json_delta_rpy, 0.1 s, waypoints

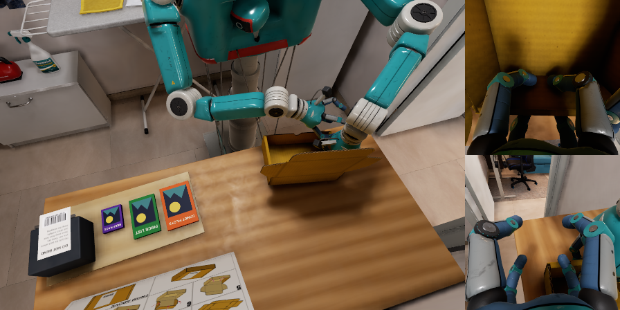R 441 144 97, 35 87 -34, 63 -49 -60, 71, tips 0 -43 123, 42 0 123, 0 42 123, -43 0 123. L 529 112 26, 1 0 -100, -83 -56 0, 11, tips 0 18 120, 19 0 120, 0 -7 119, -7 0 120. Base. Camera 781 -302 708, -47 14 -87, 30 95 -1

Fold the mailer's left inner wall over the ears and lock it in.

{"right": {"position": {"x": -19.7, "y": -25.8, "z": 31.1}, "rotation": {"roll": 0.1, "pitch": 1.5, "yaw": 0.1}, "grip": 0.95, "thumb": {"thumb_x": 0.0, "thumb_y": -16.3, "thumb_z": 0.0}, "index": {"index_x": 16.8, "index_y": 0.0, "index_z": 0.0}, "middle": {"middle_x": 0.0, "middle_y": 39.4, "middle_z": -7.7}, "ring": {"ring_x": -16.2, "ring_y": 0.0, "ring_z": 0.0}}, "left": {"position": {"x": 4.4, "y": -10.7, "z": 1.5}, "rotation": {"roll": -1.8, "pitch": 0.5, "yaw": 5.7}, "grip": 0.00, "thumb": {"thumb_x": 0.0, "thumb_y": -8.8, "thumb_z": -4.4}, "index": {"index_x": -19.6, "index_y": -1.0, "index_z": -11.1}, "middle": {"middle_x": 0.0, "middle_y": 17.0, "middle_z": -12.0}, "ring": {"ring_x": 19.6, "ring_y": -1.0, "ring_z": -14.0}}, "base": {"forward": -0.1, "left": -0.1, "turn_left": 0.1}}
